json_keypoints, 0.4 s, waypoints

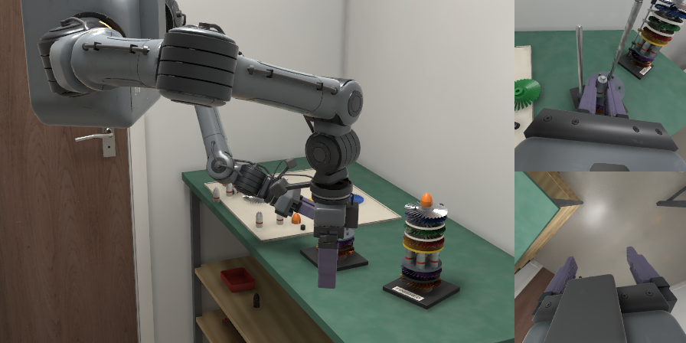R 463 -266 309, 0 0 -100, 0 -100 0, 94. L 423 412 122, 91 3 -42, 3 -100 0, 19. Base. Camera 495 -1453 893, -12 94 -33, 99 13 0
{"right": {"points": [463.5, -266.0, 429.0, 463.5, -209.0, 308.9, 463.5, -323.0, 309.0]}, "left": {"points": [314.6, 409.2, 172.9, 424.0, 393.2, 122.5, 422.9, 431.7, 122.5]}, "base": [0.0, 0.0, 0.000]}

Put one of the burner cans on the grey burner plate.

{"right": {"points": [463.6, -266.0, 429.0, 463.6, -209.1, 309.0, 463.6, -323.1, 309.0]}, "left": {"points": [314.7, 409.0, 164.6, 423.9, 402.1, 114.2, 423.3, 422.5, 114.2]}, "base": [0.1, -0.1, 0.000]}
